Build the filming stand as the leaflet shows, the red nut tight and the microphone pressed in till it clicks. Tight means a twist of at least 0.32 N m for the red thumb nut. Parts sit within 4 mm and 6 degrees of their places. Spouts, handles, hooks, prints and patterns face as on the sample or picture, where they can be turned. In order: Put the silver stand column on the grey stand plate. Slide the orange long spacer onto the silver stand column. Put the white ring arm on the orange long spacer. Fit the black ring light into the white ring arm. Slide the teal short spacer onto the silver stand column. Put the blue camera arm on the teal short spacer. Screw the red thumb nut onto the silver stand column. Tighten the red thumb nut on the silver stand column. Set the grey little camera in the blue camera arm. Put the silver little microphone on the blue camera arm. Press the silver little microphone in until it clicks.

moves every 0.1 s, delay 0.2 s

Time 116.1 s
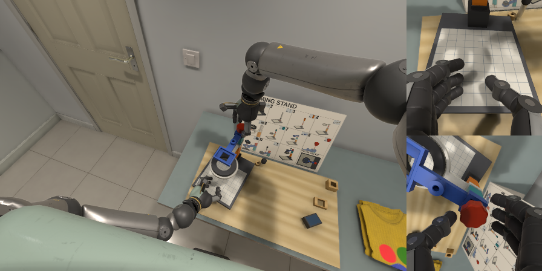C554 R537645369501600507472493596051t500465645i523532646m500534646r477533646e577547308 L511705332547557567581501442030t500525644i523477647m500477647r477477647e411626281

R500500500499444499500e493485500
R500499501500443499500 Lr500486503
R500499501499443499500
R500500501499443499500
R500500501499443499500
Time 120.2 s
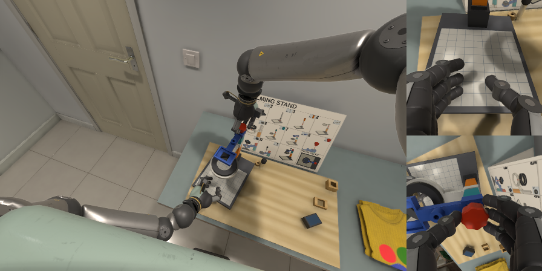C554 R537646370506600507561491579034t500475644i523519645m500527647r477519646e566534308 L511705332548557567581501442030t500525644i523477647m500477647r477477646e411626281

R500499500500516500500i500498500m500487497r500498500
R500500500500531501500
R500500500500544501500
R501500501501553501500
R501500501501558501500
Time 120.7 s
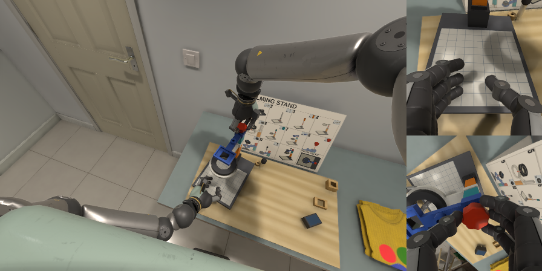C554 R537646370507600505583491555033t500476644i523516645m500527647r477516645e566538309 L511705332548557567581501442030t500525644i523477647m500477647r477477647e411626281

R501500500501557501500t500511497i500499500m500486496r500498499
R501500500501558501500
R501500500501557502500
R502500500501557502500
R502500499500557501500e497510501
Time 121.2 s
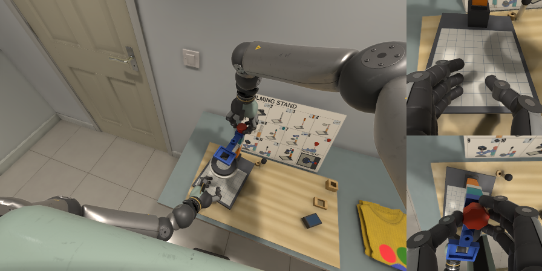C554 R537645370508600500588493452033t500476644i523515645m500527647r477515645e565547310 L511705332548557567581501442030t500525644i523477647m500477647r477477647e411626281

R501500499500557501500e498503501
R501500500501558501500
R502500500501557501500e507507499
R502500500501555501500
R501500499501555501500
